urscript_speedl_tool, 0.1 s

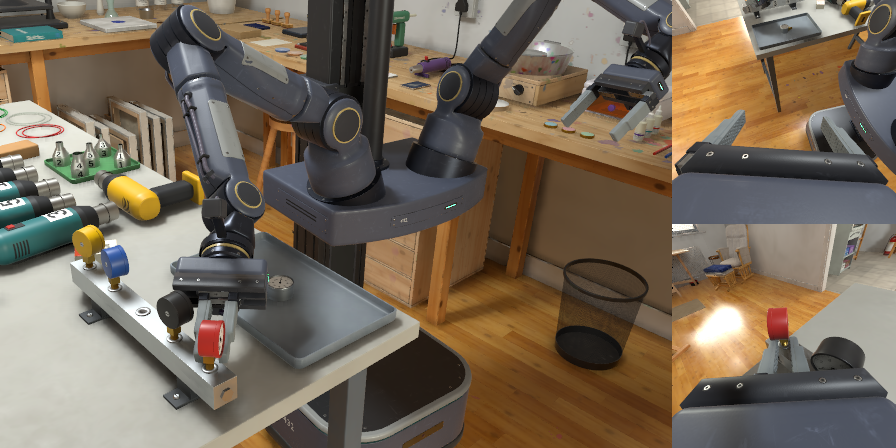R -122 474 630, 1 37 -93, -100 1 -1, 16. L 456 330 1106, -67 66 -34, -37 11 92, 110. Camera 545, 2 44 90, 100 -5 0

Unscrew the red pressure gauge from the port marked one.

speedl(in_tool([0.000, 0.000, 0.000, 0.00, 0.00, 0.00]), a=5) # right
rq_move(193) # right
speedl(in_tool([0.000, 0.000, 0.000, 0.00, 0.00, 0.00]), a=5) # left
rq_move(0) # left
